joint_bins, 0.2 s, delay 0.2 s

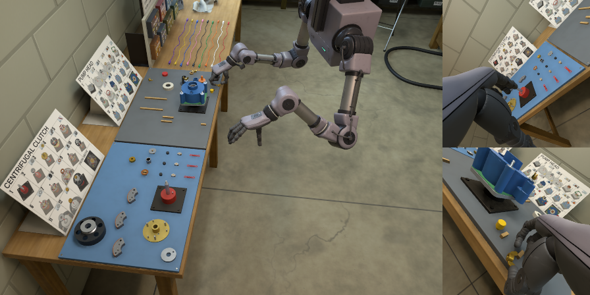R joints -6 11 112 13 -58 0, 482 -301 6, 18 4 -98, 98 8 18, 19, tips 15 22 109, 23 70 110, 5 44 74, -11 40 66, -27 38 60. L joints 12 34 126 25 -82 1, 522 387 225, 26 20 -94, -95 24 -21, 96, tips 15 12 123, 26 -105 124, 5 -106 125, -16 -106 122, -40 -102 103. Torso joints 554. Base. Camera 841 1381 1213, -16 -69 -70, -98 22 0

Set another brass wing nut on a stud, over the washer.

128 128 128 128 128 128 41 128 131 128 128 125 128 128 128 128 128 128 128 128 128 128 128 128 128 128 128 128 255 128 128 128 128 128 128 128 128 128 128 128 128 128 128 128 128 128 128 128
